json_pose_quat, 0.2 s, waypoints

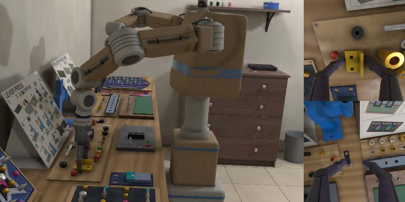R 450 -291 148, 28 -2 -96, -19 -98 -4, 38, tips 0 -28 145, 0 27 146. L 428 318 16, 0 0 -100, -6 -100 0, 50, tips 0 34 146, 0 -33 147. Base. Camera 237 1543 562, -3 -97 -24, -100 1 5
{"right": {"position": [0.450, -0.291, 0.148], "rotation": [0.005, -0.985, 0.096, -0.143], "gripper": 0.038, "thumb": [0.000, -0.028, 0.145], "index": [0.000, 0.027, 0.146]}, "left": {"position": [0.428, 0.318, 0.016], "rotation": [0.002, -1.000, 0.028, -0.001], "gripper": 0.050, "thumb": [0.000, 0.034, 0.146], "index": [0.000, -0.033, 0.147]}, "base": [0.000, 0.000, 0.000]}

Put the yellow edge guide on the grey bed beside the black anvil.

{"right": {"index": [0.000, 0.028, 0.146]}, "left": {"gripper": 0.031, "thumb": [0.000, 0.024, 0.146], "index": [0.000, -0.022, 0.146]}}
